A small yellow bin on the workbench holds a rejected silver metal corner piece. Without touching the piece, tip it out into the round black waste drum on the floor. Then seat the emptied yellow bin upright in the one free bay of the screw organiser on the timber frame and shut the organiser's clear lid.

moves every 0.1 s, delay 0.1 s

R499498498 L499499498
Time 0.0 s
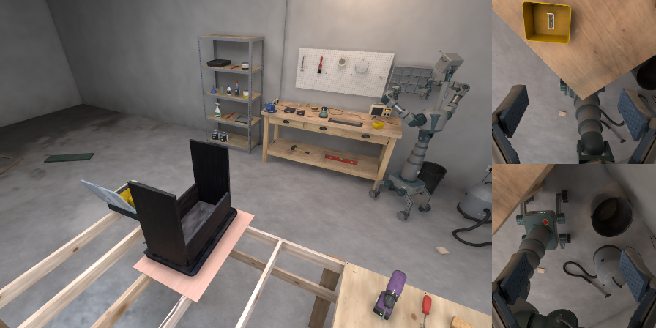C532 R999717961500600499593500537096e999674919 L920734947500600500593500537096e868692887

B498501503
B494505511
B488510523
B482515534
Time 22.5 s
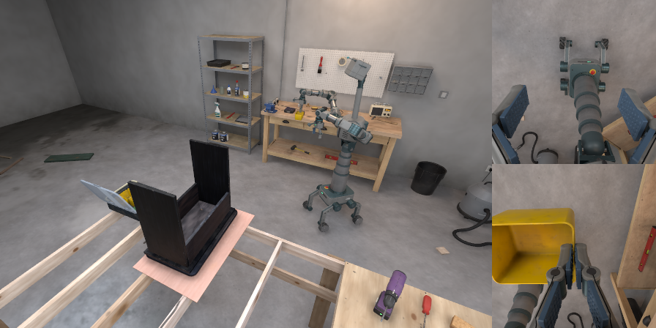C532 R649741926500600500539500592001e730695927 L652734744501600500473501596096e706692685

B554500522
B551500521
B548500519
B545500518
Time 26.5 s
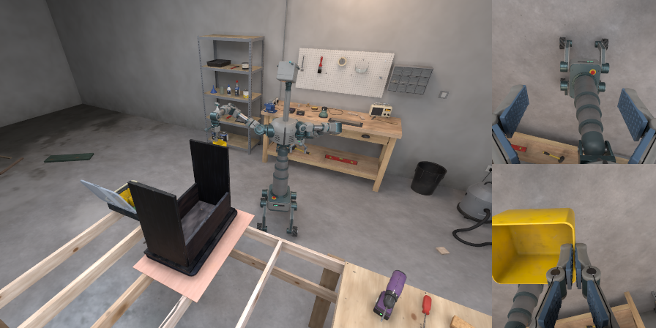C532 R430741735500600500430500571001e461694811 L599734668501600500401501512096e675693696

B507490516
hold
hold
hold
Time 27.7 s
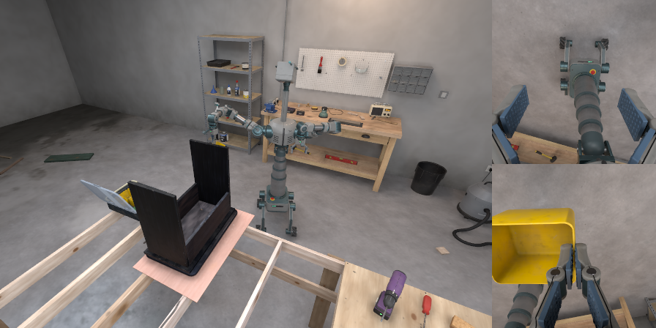C532 R428741725500600499426500568001e454695801 L600734666501600500400501507096e673692698

B500497501
B500492503
B501485506
B501478509
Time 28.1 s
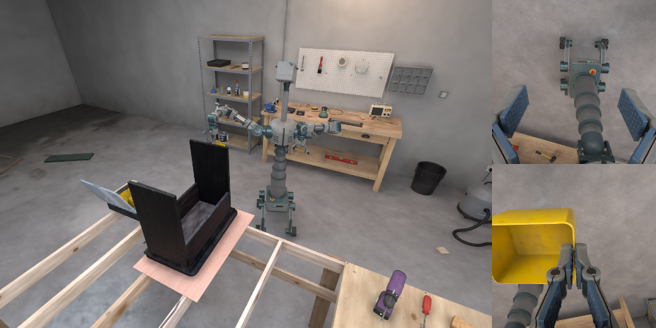C532 R428740724500600499426500568001e452695801 L600734666500600500400500507096e672692698

B502471511
B502465513
B502460516
B503456518
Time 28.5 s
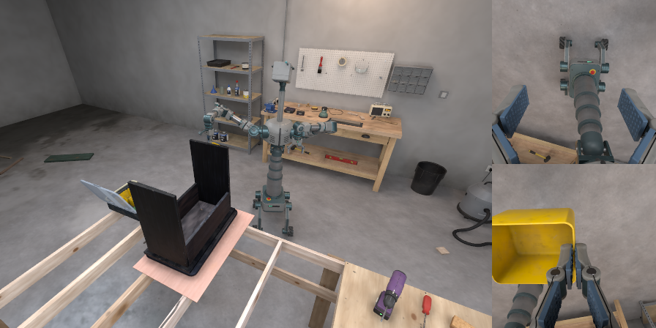C532 R418740719500600499424500565001e439695796 L592734667500600500400500503096e662692701

B503451520
B503446522
B504442524
B505439525
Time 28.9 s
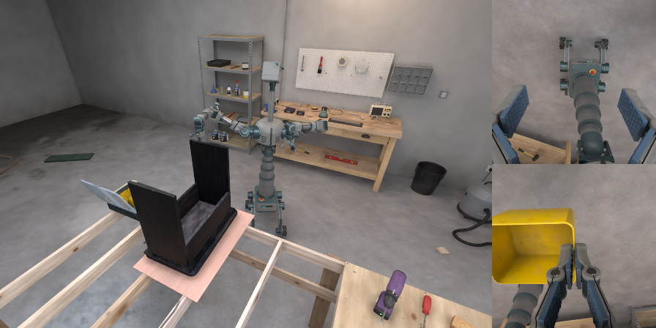C532 R400740709500600499420500560001e417695787 L577734667500600500400500497096e645692706

B505435526
B504432527
B504430528
B505429528
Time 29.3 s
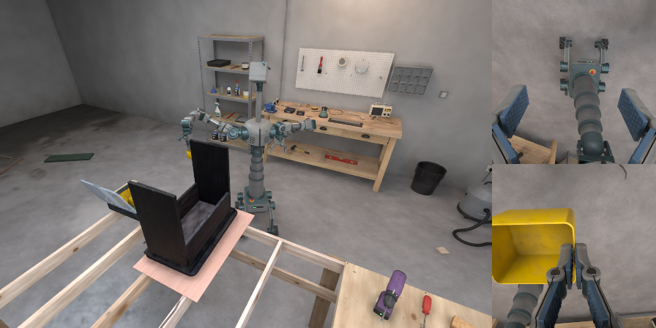C532 R377740694500600500416500554001e388695773 L557734667500600500401500489096e622692710

B506428529
B505428529
B505429529
R501498502 B505430528
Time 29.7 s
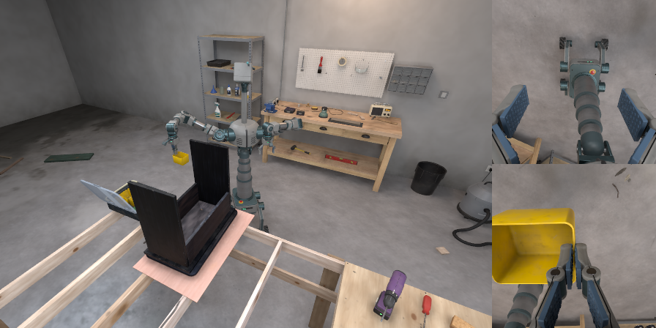C532 R353741675500600500411500546001e358695756 L535734664501600500402501480096e596692713

B505431528
B505433527
B505435526
B504439524
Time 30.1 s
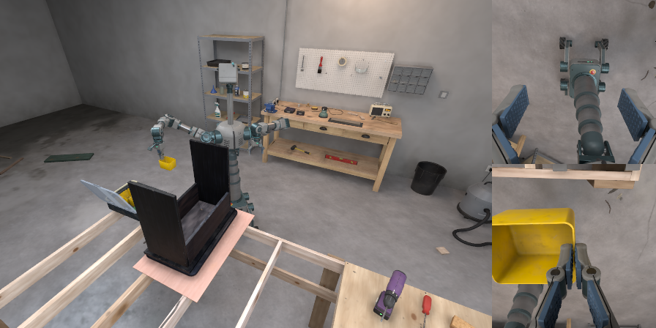C532 R332741655500600499408500538001e330695736 L514734659501600500404501472096e572692714

B503443523
B503447521
B503451520
B503457518
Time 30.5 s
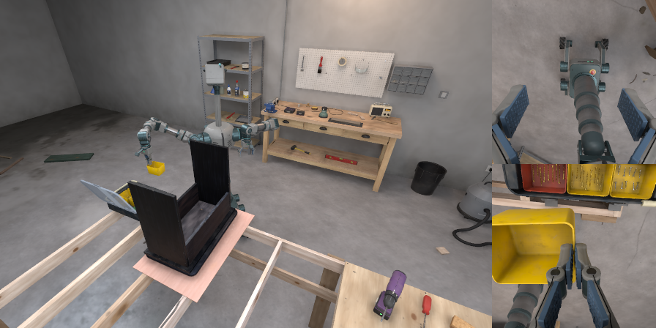C532 R315741637500600500405501531001e308695717 L497734654501600501406501465096e551693713

B502462515
B502468512
B502474510
B501480508
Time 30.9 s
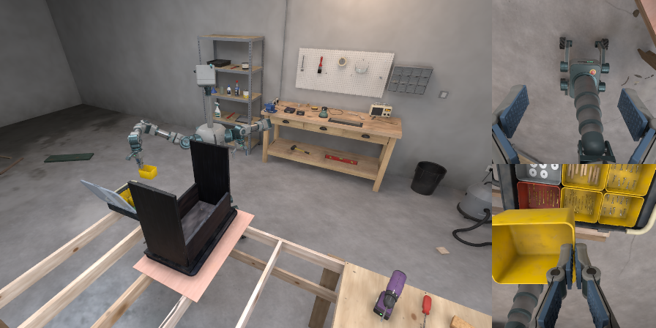C532 R306741625500600500404500527001e294694704 L487734650501600501408501461096e537693712

B500486506
B500493503
hold
hold
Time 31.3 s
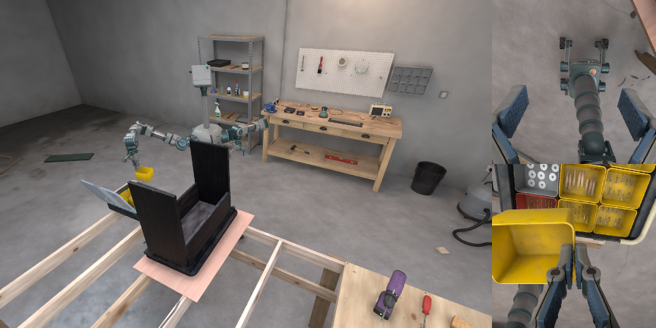C532 R302741619500600500403501525001e289694699 L481734648501600501409501459096e532693712

hold
hold
hold
hold
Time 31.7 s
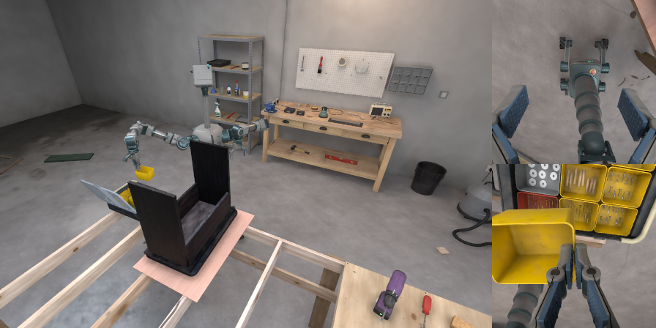C532 R303740620500600499403500525001e289694699 L483734649500600501409500459096e532693711

R491506494500501500500
R483514487500503499500
R476522480500504499500
R471526474499505500500 L501499501
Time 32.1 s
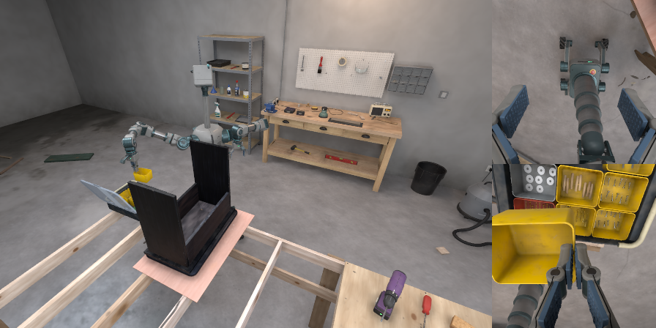C532 R298744616501600500404501527001e288697696 L482734649500600501409501459096e531692711

R468528472499506500500
R467528473499506500500
R468528472498506500500
R470527473498506500500
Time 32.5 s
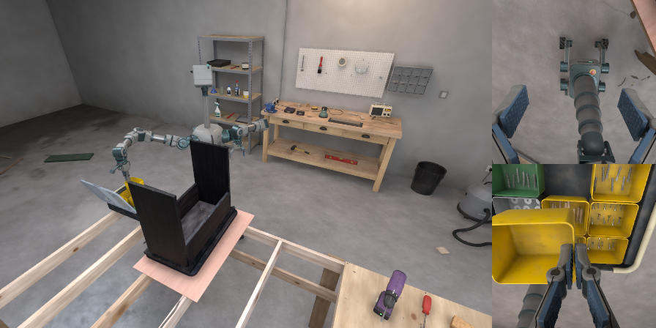C532 R287755606503600500406502534001e287705685 L482734649500600501409501459096e531692711

R475526479499504500500
R482525485499503500500
R491523493
R498520499
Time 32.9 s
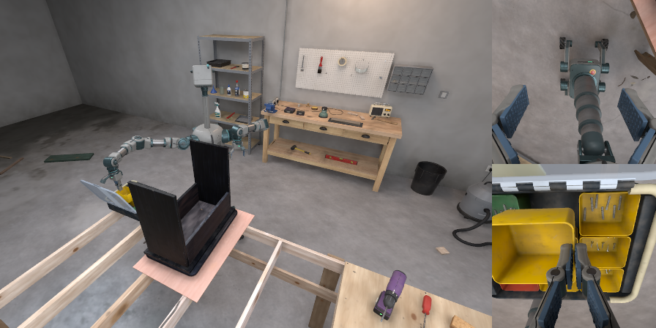C532 R273770594504600499409504541001e288716674 L482734648500600501409501459096e531693711

R501510502
hold
R501498502
R501498502
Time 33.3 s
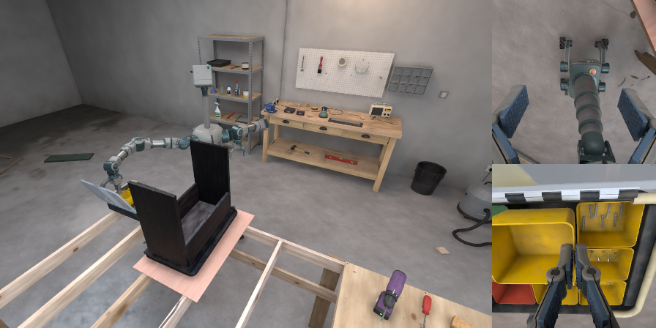C532 R273776593503600498409504542001e288718673 L482734649500600501409501459096e531693711

R501499502
R502503502
R504510502499500501500
R503516502
R501519503
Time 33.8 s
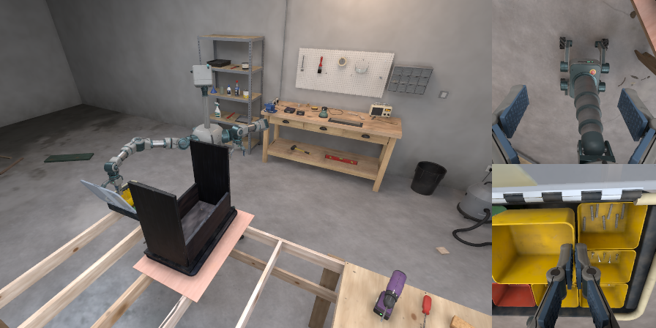C532 R273778593503600498409504542001e287718674 L482734649500600501409501459096e531693711

R501521502
R501521502500501501500
R501519502501501503500
R501516501502500504500
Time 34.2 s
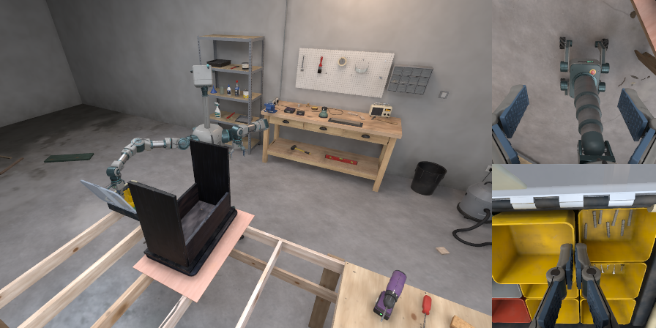C532 R273788593502600498409503542001e287720673 L482734649500600501409501459096e531693711

R502513501502499504500
R502511502501500504500
R501506502
hold
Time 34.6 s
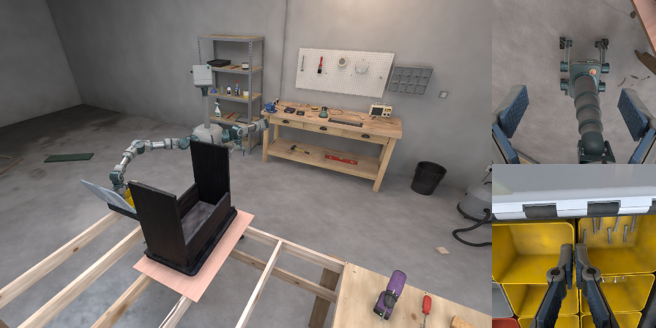C532 R274795593496600500409496542001e288723671 L482734649500600501409501459096e531693711

hold
hold
R500498502500500500540
R500498502500500500540
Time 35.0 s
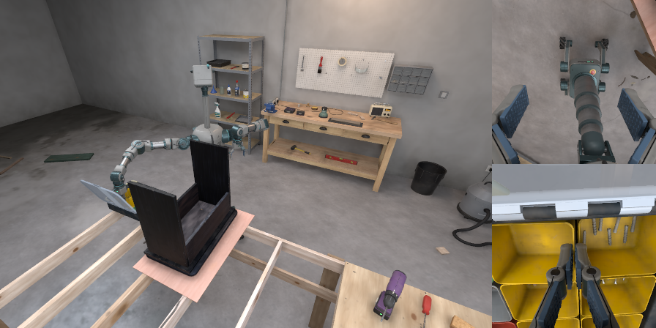C532 R274796593496600500409496542001e288723671 L482734649500600501409501459096e531693711

R501499502500500500540
R500499502500500500534
hold
hold
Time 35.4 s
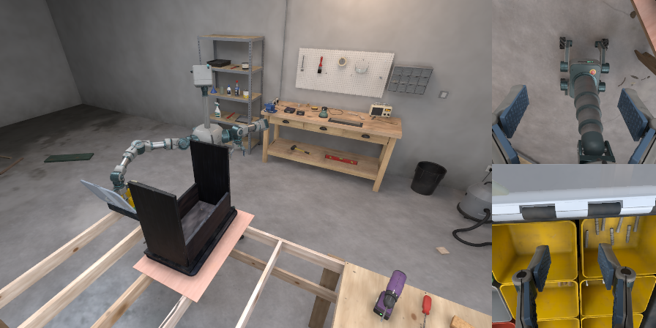C532 R274796593496600501409496542054e288723671 L482734649500600501409501459096e531693711

hold
hold
R501486502
R501472501500501500500
R502460499498507497500
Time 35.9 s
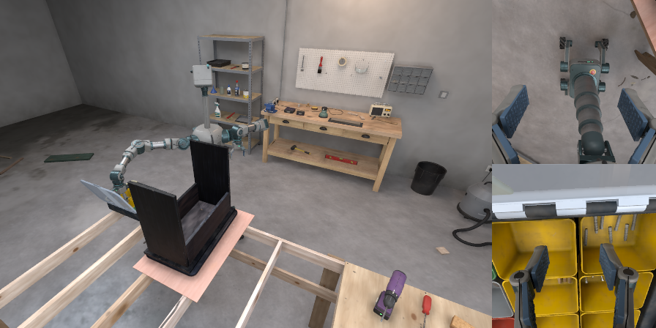C532 R274794593496600501409496542057e288723671 L482734649500600501409501459096e531693711

R502454495496514494500
R503454491494522491500
R504457487492528489500
R504457485490531489500
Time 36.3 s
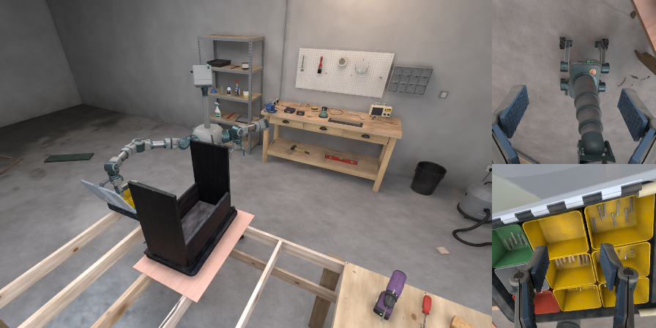C532 R275774589505600493424508564057e288720672 L482734649500600501409501459096e531692711

R503456485488533489500
R503455485486533491500
R503455484485533494500
R503455484484533495500
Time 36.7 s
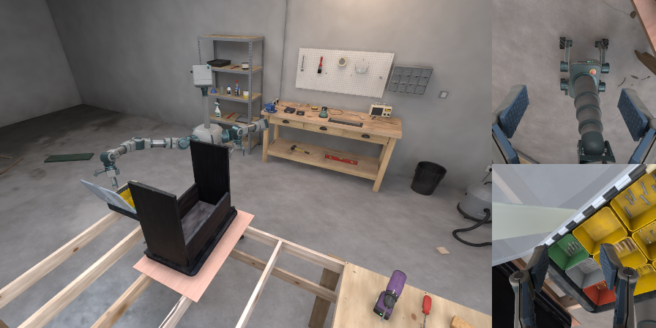C532 R276755581510595471465531589057e287717674 L482734649500600501409501459096e531693711

R502455484483533497500
R501455484484533499500e503482508
R501456484484532501500e506480502
R499461483486528502500e509480495
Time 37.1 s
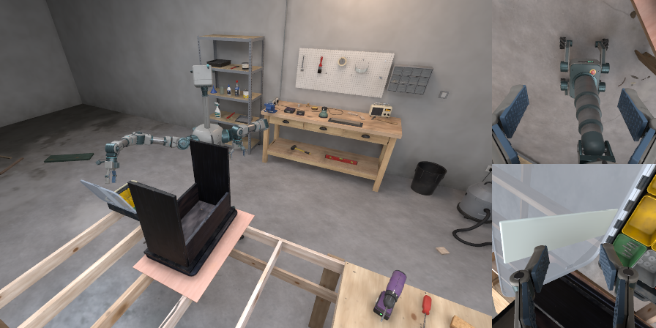C532 R276736573492585448511552584057e288708680 L482734649500600501409501459096e531693711

R497468481489522502500
R492479474493514502500
R488490469496506501500
R487504472
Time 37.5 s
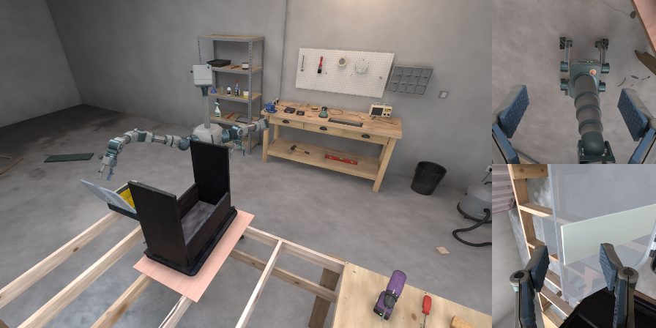C532 R274724563474577442532563570057e293700674 L482734649500600501409501459096e531692711

R489514478
R492518485499500501500
R494517491
R497509497
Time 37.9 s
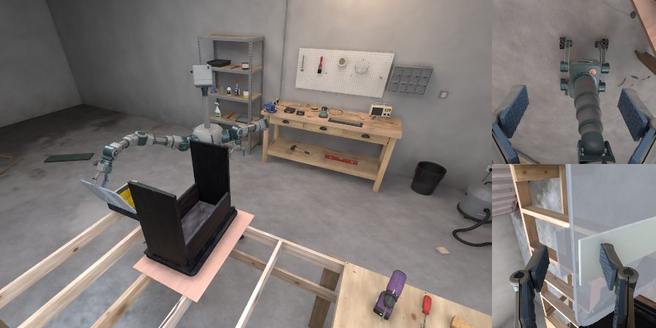C532 R269731553473577442532564570057e299701664 L482734649500600501409501459096e531692711

hold
hold
hold
R501499503
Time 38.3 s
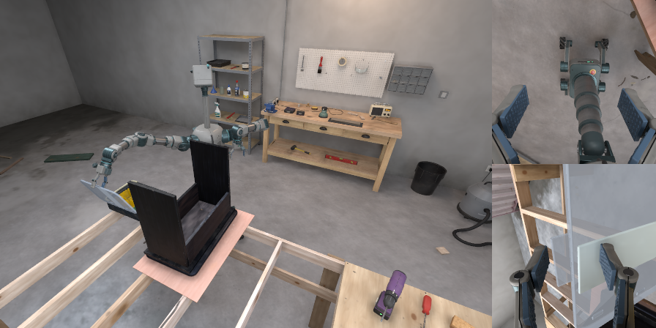C532 R269733552473576441532564569057e299702662 L482734649500600501409501459096e531692711

R504498509
R509495521501500499500
R514491533e485498527
R518490542502500499500e484496535
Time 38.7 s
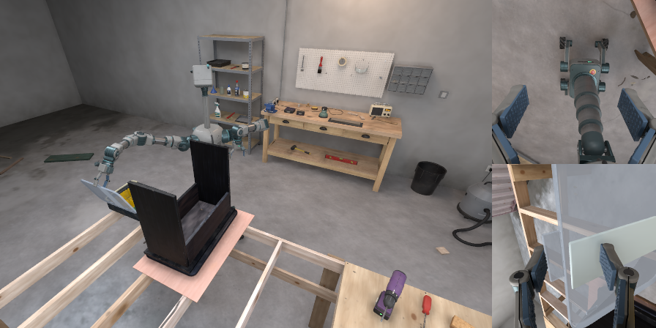C532 R270732555473577442532564570058e296702667 L482734648500600501409501459096e531692711

R520493547503500499500e486494538
R522496549504500498500e490491539
R523499551505500498500
R523501552505500498500
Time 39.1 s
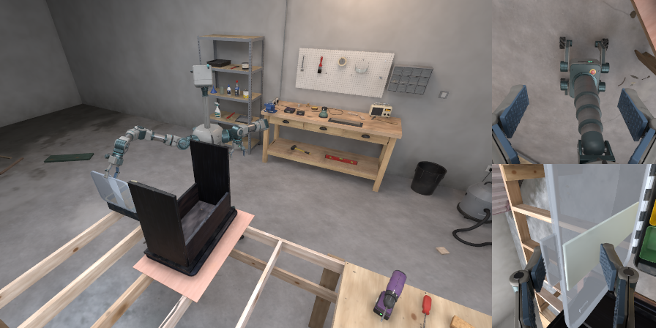C532 R280729577475579444533562572058e290699685 L482734649500600501409501459096e531693711

R523505553505500498500
R523509552506501497500
R523512551506501497500
R523517549507500497500
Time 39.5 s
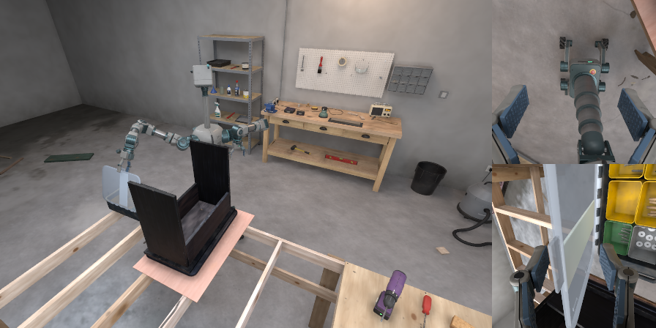C532 R290732599477583449535556575057e289694704 L482734649500600501409501459096e531693711

R521522546507500497500
R520528543507500497500e500504525
R518535539506500497500e497511521
R515540534505500497500e493520516
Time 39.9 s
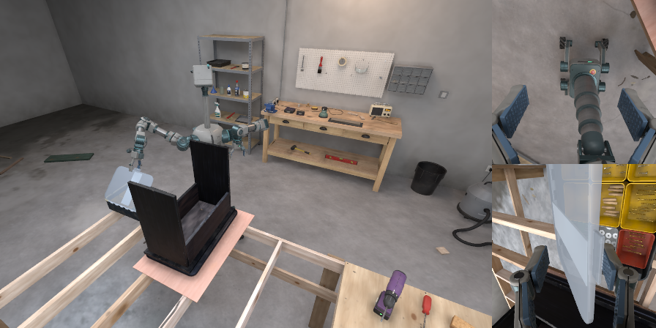C532 R299744618480588456537548580057e290694719 L482734649500600501409501459096e531693711

R513543529505500498500e493520511
R511545524504500498500
R509544520503500499500
R508542516502500499500
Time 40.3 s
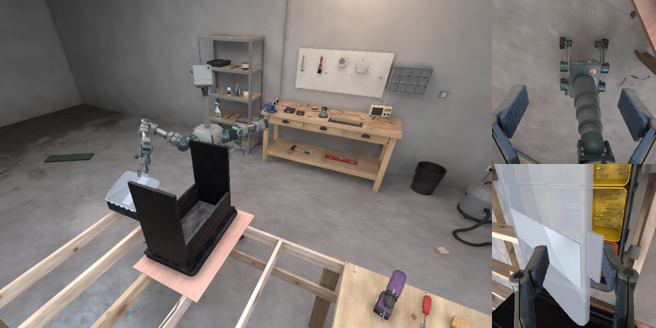C532 R304764630482590461538543582058e287701725 L482734649500600501409501459096e531693711

R506539513502500499500
R504534509
R503529507
R502524505
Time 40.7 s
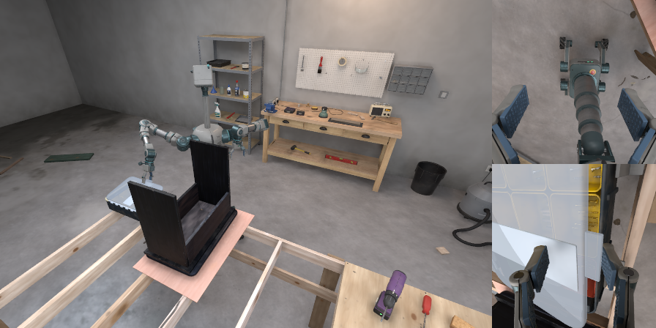C532 R306779634483591463539541583058e287703724 L482734649500600501409501459096e531693711

R501519503
R501516502
R501512502
hold
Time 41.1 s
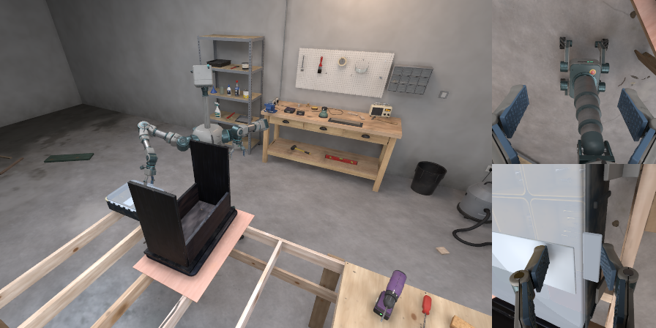C532 R307790635483591463539541583058e285705721 L482734649500600501409501459096e531693711

hold
hold
R502491504e500500504
R503478507e504495511
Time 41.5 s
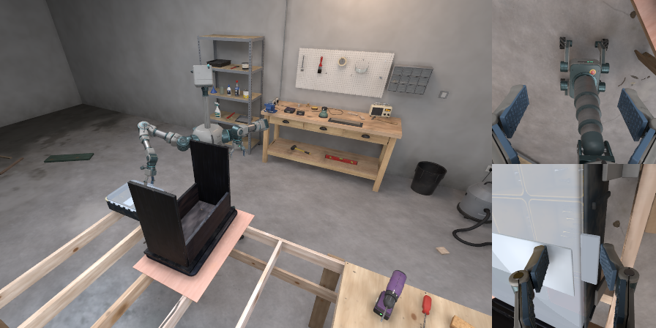C532 R307790636483591463538541583058e285705721 L482734649500600501409501459096e531693711

R504464510e508489518
R506456512e511487521
R506454512501500500500e507497522
R506457512e500516519
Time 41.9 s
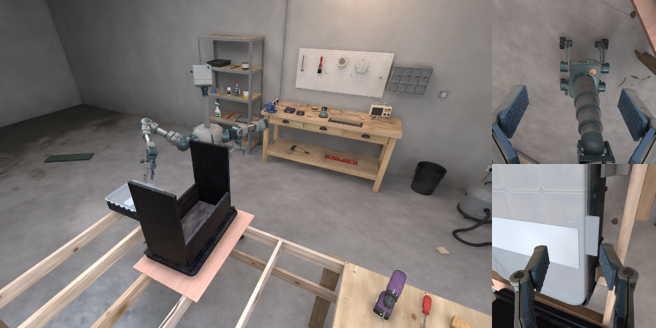C532 R309775639483591463539541583057e288701729 L482734649500600501409501459096e531692711

R505466510e495523513
R502476507e495520505
R501487504e496511500
hold
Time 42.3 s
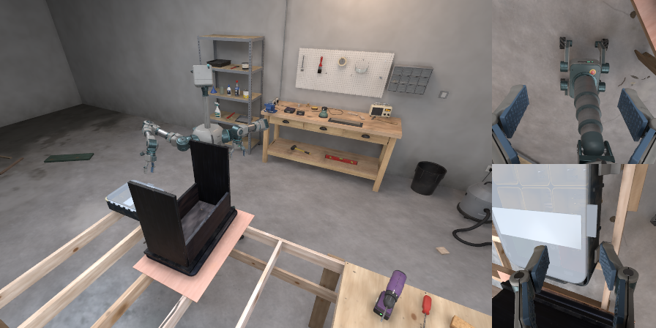C532 R310762642483592464539540583057e288709736 L482734649500600501409501459096e531693711

hold
hold
hold
hold
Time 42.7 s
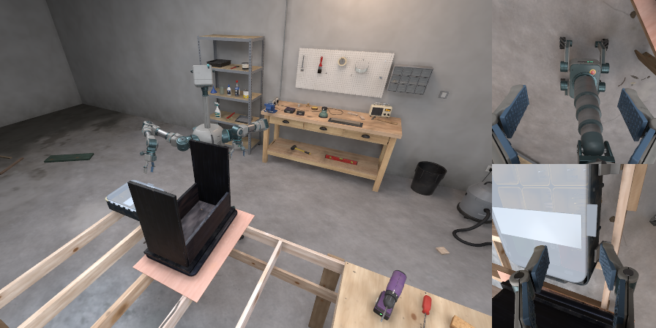C532 R310762643483592464539540583057e287710736 L482734649500600501409501459096e531692711

hold
hold
hold
hold
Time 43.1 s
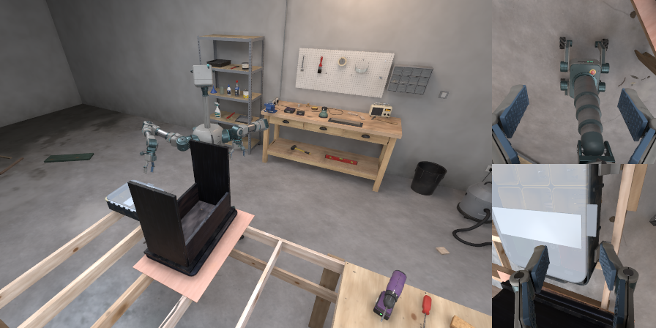C532 R310762643483592464539540583057e287710736 L482734649500600501409501459096e531692711

hold
hold
hold
hold
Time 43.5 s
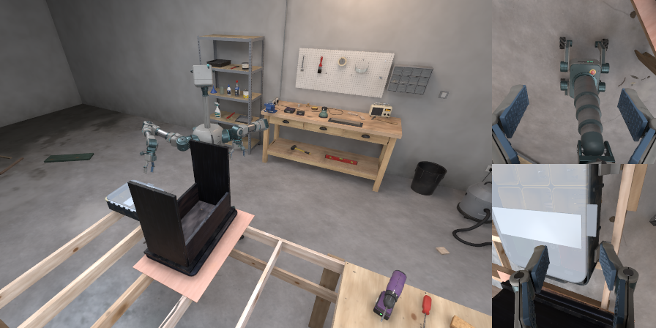C532 R310762643483592464539540583057e287710736 L482734649500600501409501459096e531692711

done
